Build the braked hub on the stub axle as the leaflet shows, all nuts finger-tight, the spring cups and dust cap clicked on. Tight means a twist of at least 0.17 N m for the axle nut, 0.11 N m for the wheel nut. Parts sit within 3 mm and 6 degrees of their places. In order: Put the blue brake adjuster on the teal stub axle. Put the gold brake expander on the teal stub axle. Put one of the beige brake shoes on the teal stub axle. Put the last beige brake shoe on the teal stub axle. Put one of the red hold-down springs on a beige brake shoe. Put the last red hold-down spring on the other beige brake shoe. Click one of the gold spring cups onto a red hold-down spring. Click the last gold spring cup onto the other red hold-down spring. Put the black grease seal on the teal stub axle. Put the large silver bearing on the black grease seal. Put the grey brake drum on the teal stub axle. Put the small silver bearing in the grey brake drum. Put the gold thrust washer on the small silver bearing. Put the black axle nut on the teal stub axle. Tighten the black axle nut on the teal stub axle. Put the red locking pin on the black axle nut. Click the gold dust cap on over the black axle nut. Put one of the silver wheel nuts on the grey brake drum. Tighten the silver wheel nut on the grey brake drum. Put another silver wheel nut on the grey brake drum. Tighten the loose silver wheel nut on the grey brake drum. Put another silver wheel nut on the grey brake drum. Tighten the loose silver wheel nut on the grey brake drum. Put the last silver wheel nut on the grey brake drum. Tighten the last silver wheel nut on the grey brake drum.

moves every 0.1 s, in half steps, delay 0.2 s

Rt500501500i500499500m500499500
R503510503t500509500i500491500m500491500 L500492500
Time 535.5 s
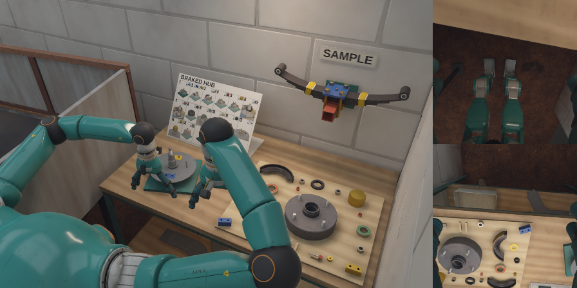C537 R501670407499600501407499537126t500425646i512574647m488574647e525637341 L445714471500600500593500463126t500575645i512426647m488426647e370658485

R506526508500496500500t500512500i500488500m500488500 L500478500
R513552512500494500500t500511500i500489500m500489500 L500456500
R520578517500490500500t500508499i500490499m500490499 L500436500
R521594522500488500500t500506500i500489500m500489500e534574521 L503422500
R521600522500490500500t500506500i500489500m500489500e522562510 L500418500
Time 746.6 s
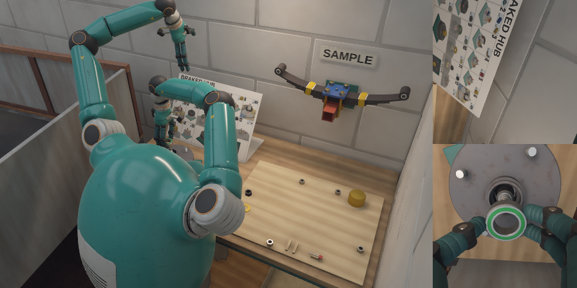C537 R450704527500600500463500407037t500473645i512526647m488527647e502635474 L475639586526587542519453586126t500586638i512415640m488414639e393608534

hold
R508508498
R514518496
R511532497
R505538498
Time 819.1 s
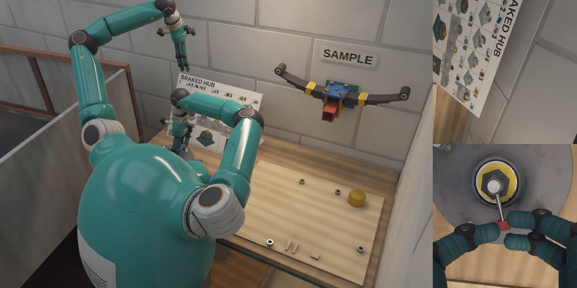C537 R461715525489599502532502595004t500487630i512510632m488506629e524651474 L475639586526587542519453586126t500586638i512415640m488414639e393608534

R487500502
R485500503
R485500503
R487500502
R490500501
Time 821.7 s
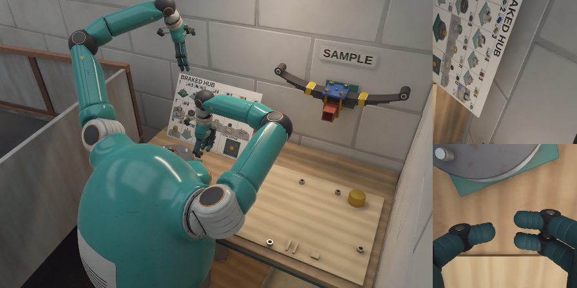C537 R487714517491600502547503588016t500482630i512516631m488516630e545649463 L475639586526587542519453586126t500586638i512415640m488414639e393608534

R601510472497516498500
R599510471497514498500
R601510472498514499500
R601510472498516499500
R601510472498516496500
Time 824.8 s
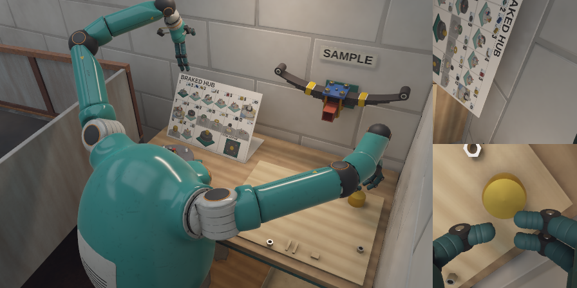C537 R625728478500600500593500536016t500482630i512516631m488516630e579660420 L475639586526587542519453586126t500586638i512415640m488414639e393608534

Rt500452509i500545510m500545510
Ri500532502m500532502
Rt500482497i500520498m500519498
Ri500510498m500510498
hold
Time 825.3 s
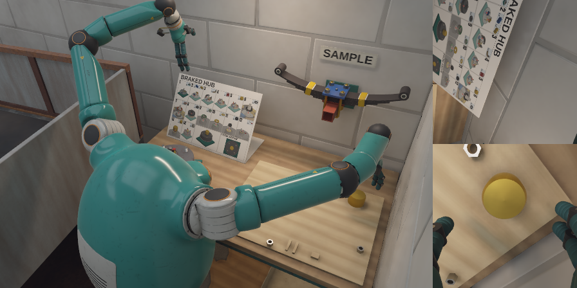C537 R625728478500600500593500536115t500432648i512564649m488564649e579660420 L475639586526587542519453586126t500586638i512415640m488414639e393608534

Rt500504499i500497499m500497499
R498504503t500512500i500489500m500488500
R496506507t500513500
R496510507t500511500i500490500m500489500
R496510507t500507500i500490500m500489500
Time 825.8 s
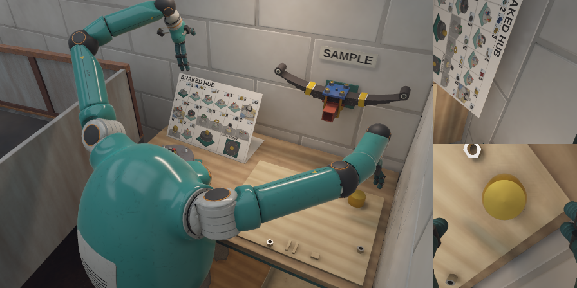C537 R625728479500600500593500536114t500434646i512565647m488564647e579660420 L475639586526587542519453586126t500586638i512415640m488414639e393608534

R496510507t500505500i500490500m500489500
R498510508t500505500i500490500m500489500
R499512506t500506500i500490500m500490500
R497516505t500507500i500491500m500496500
R498524503t500508500i500497500m500496500
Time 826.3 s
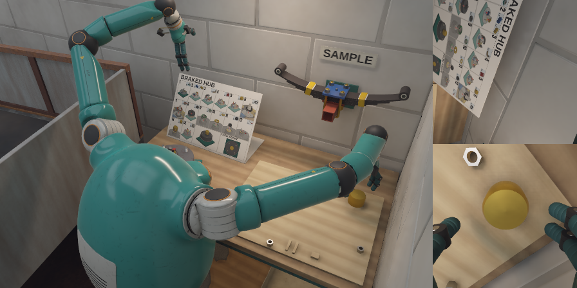C537 R624731481500600500593500536087t500445646i512551647m488548647e578662422 L475639586526587542519453586126t500586638i512415640m488414639e393608534

R499530502t500508500i500497500
R500530500t500505500i500494499m500492499
R500524500t500499500i500498500m500499500
R500514500t500501500
Rt500509499i500493500m500494500
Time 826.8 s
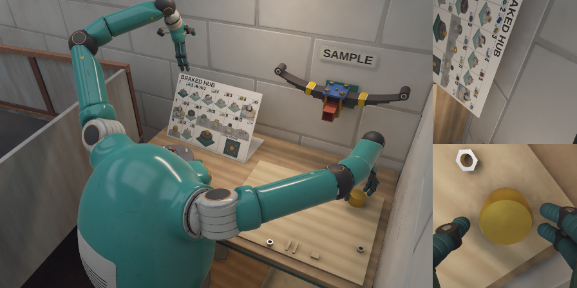C537 R624738481500600500593500536070t500455646i512542647m488541646e578665424 L475639586526587542519453586126t500586638i512415640m488414639e393608534

Rt500502500i500501500m500501500
hold
Rt500497500
Rt500505500i500495500m500495500
Rt500505500i500495500m500495500
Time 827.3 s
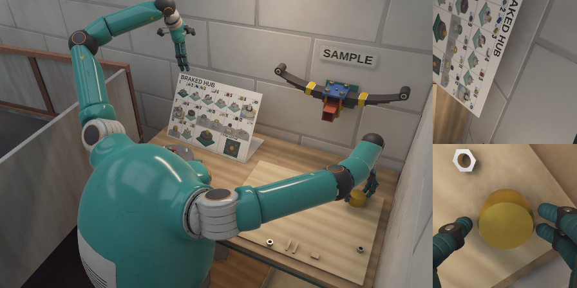C537 R624739481500600500593500536068t500456646i512542647m488542647e577666424 L475639586526587542519453586126t500586638i512415640m488414639e393608534

Rt500505500m500495500
Rt500505500i500495500m500495500
Rt500505500i500495500m500495500
Rt500505500i500495500m500495500
Rt500502500i500494500m500495500
Rt500504499i500497499m500498499
Rt500509498i500494499m500494499
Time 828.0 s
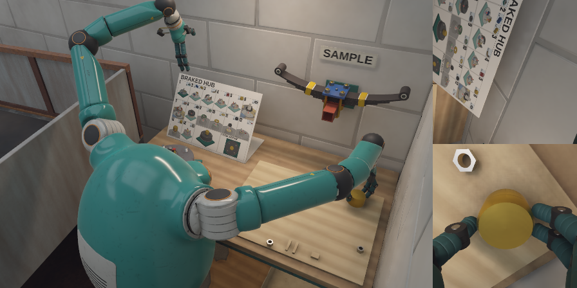C537 R624739481500600500593500536053t500464646i512534647m488534647e577666424 L475639586526587542519453586126t500586638i512415640m488414639e393608534

Rt500515497i500491498m500491498
Rt500515497i500490498m500490498
Ri500489498m500489498
Rm500488498
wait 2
R500486500
R500468500
R492444502
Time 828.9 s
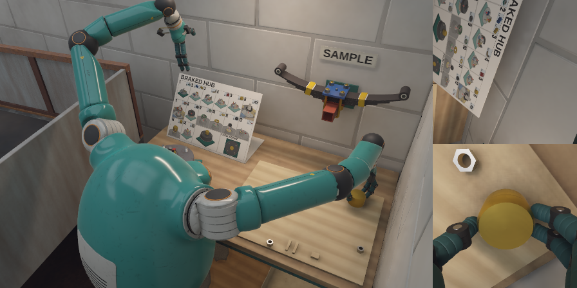C537 R624739481500600500593500536050t500466646i512534647m488533647e577666424 L475639586526587542519453586126t500586638i512415640m488414639e393608534

R476432505
R445444512
R416468519
R400480522498498499500
R397480524
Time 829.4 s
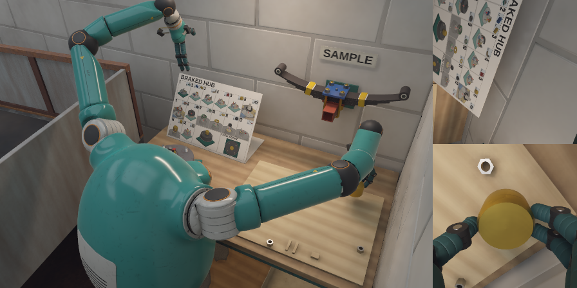C537 R618726483500600501593500536050t500466646i512534647m488533647e579658419 L475639586526587542519453586126t500586638i512415640m488414639e393608534

R399482524e497474498
R398480525
R398482525
R397484524
R399482524
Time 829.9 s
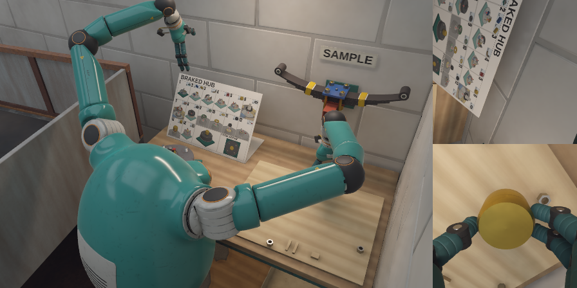C537 R590720489501600500593499536050t500466646i512534647m488533647e579651415 L475639586526587542519452586126t500586638i512415640m488414639e393608534

R399480524
R397482524499498502500
R399482524
R401482525e480480544
R398480525
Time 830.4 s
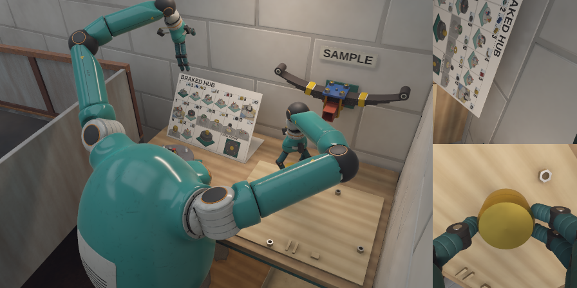C537 R562715496500600500593500537050t500466646i512534647m488533647e576648423 L475639586526587542519453586126t500586638i512415640m488414639e393608534

R398482525
R399482524502498501500
R399482524
R399480524
R398482525
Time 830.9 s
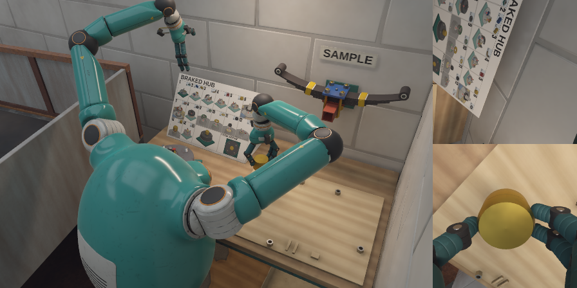C537 R534710502500600500593500538050t500466646i512534647m488533647e569644436 L475639586526587542519453586126t500586638i512415640m488414639e393608534

R397482524
R397482524e440480558
R399480524500498500500
R399482524
R399482524
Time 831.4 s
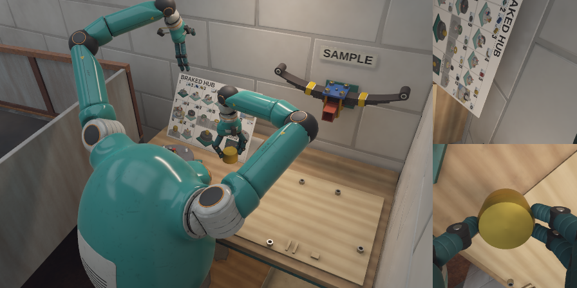C537 R506705509500600500593500538050t500466646i512534647m488533647e556640452 L475639586526587542519453586126t500586638i512415640m488414639e393608534

R399482524
R399480524
R399480524502498501500
R399482524
R402484523
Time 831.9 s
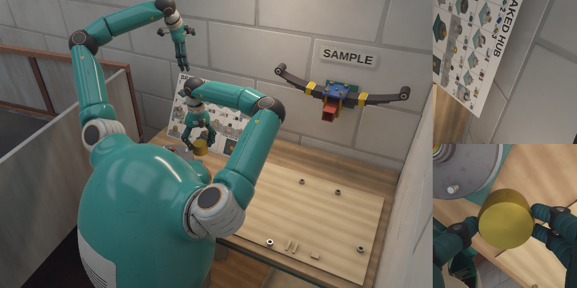C537 R479700516500600500592500539050t500466646i512534647m488533647e535636466 L475639586526587542519453586126t500586638i512415640m488414639e393608534

R409486522
R437502515
R466518508
R486518504
hold
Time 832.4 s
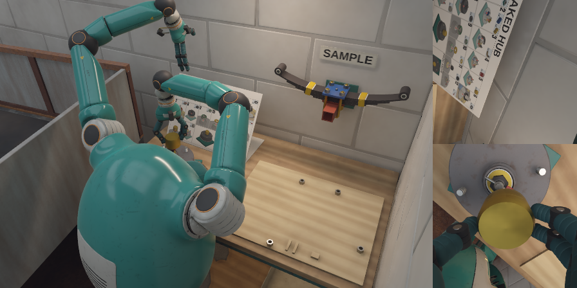C537 R455697521500600500592500539050t500466646i512534647m488533647e513636473 L475639586526587542519453586126t500586638i512415640m488414639e393608534

hold
hold
R494504506
R489508515
R485512519
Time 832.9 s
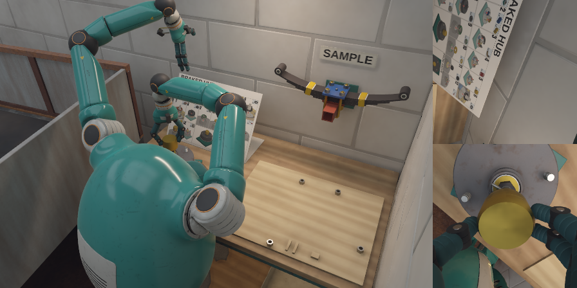C537 R453700522500600501592500539050t500466646i512534647m488533647e511637474 L475639586526587542519453586126t500586638i512415640m488414639e393608534

R483512518
R488514514
R493516508
R498514503
R500510500
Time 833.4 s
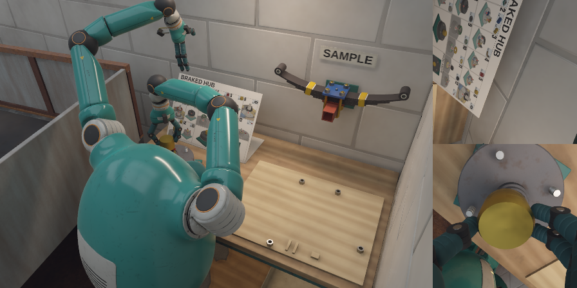C537 R449703526500600500592500539050t500466646i512534647m488533647e505640475 L475639586526587542519453586126t500586638i512415640m488414639e393608534

R500506500
R500504500
hold
hold
hold
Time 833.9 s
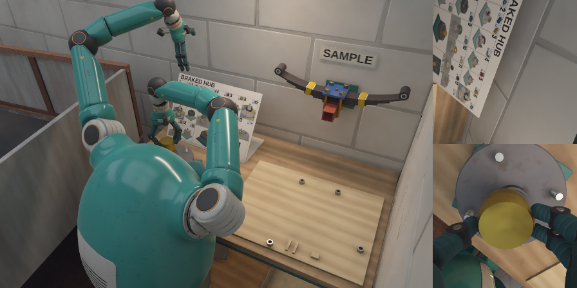C537 R449705526500600501592500539050t500466646i512534647m488533647e505642475 L475639586526587542519453586126t500586638i512415640m488414639e393608534

hold
R500490500
R501480498
R508478491
R515480481
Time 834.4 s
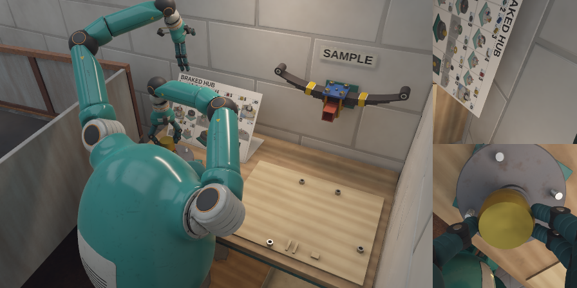C537 R449704526500600501592500539050t500466646i512534647m488533647e505641475 L475639586526587542519453586126t500586638i512415640m488414639e393608534

R521484480
R518488480
R510494490
hold
R500500500
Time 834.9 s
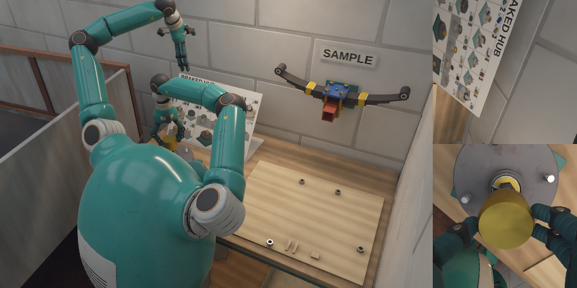C537 R453699522500600501592500539050t500466646i512534647m488533647e511638474 L475639586526587542519453586126t500586638i512415640m488414639e393608534

hold
R501500498
R504504489
R509508480
R512512479
R510514483
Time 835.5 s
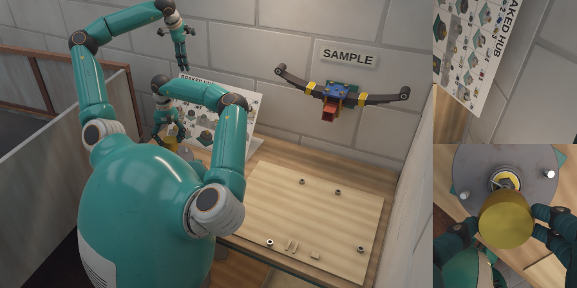C537 R454700520500600501592500540050t500466646i512534647m488533647e512637474 L475639586526587542519453586126t500586638i512415640m488414639e393608534

R505516491
R501514498
R500510500
R500506500
R500504500
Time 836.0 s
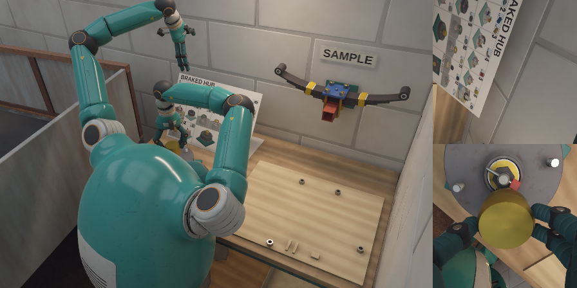C537 R455704517500600501592500539050t500466646i512534647m488533647e516638473 L475639586526587542519453586126t500586638i512415640m488414639e393608534

R500504500
hold
hold
hold
R500500500
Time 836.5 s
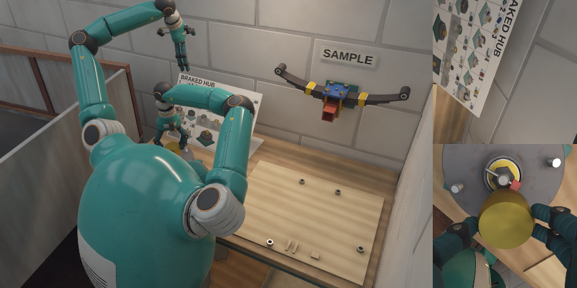C537 R455705517500600500592500539050t500466646i512534647m488533647e516639473 L475639586526587542519453586126t500586638i512415640m488414639e393608534

hold
R500502500
hold
R500502500
hold
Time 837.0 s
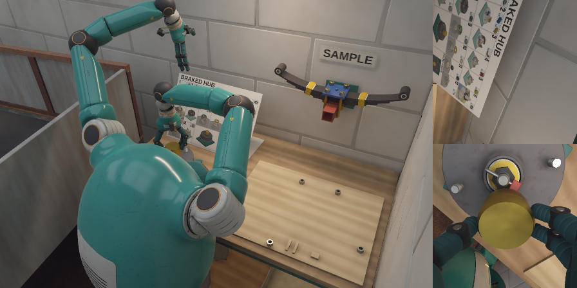C537 R455705517500600500592500539050t500466646i512534647m488533647e516639473 L475639586526587542519453586126t500586638i512415640m488414639e393608534

hold
hold
R502494501
R504490500
R515492506
R524496514
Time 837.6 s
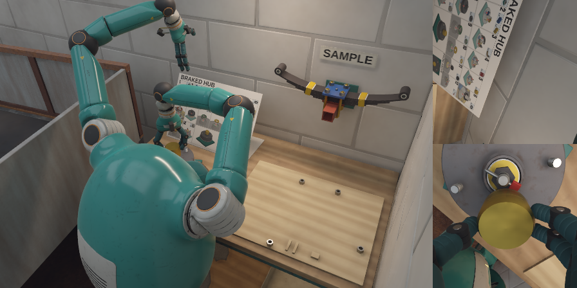C537 R456705517500600500592500539050t500466646i512534647m488533647e517639473 L475639586526587542519453586126t500586638i512415640m488414639e393608534

R528500523
R525500525
R519500522
R514502520
hold
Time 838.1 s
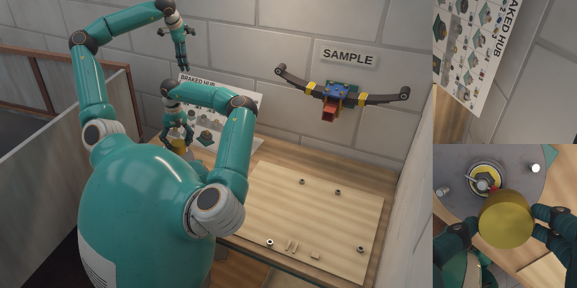C537 R461704521499600500592500539050t500466646i512534647m488533647e519639473 L475639586526587542519453586126t500586638i512415640m488414639e393608534

R501504503
hold
R500502500
R500502500
hold
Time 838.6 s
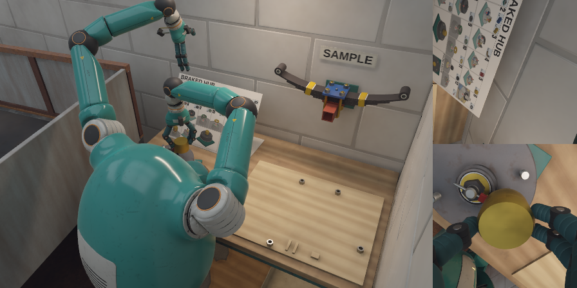C537 R463704524500600501592500539050t500466646i512534647m488533647e519640473 L475639586526587542519453586126t500586638i512415640m488414639e393608534

hold
hold
R500500500
hold
hold
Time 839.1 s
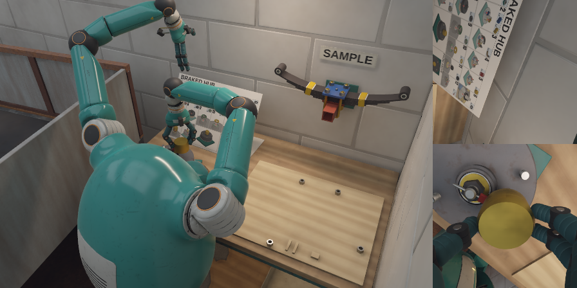C537 R463705524500600501592500539050t500466646i512534647m488533647e519641473 L475639586526587542519453586126t500586638i512415640m488414639e393608534

hold
R501500503
hold
hold
R500502500
